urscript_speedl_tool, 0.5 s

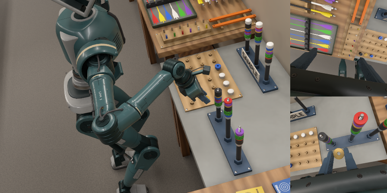R 61 1045 966, 48 87 11, 21 1 -98, 28. L 26 873 1671, 0 100 0, 21 0 -98, 110. Base. Camera 2049, -11 72 69, 99 16 0

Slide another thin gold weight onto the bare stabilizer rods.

speedl(in_tool([0.083, 0.251, -0.007, 0.00, 0.00, 0.00]), a=5) # right
rq_move(216) # right
speedl(in_tool([0.000, 0.000, 0.000, 0.00, 0.00, 0.00]), a=5) # left
rq_move(0) # left
set_base([0.000, 0.000, 0.000])
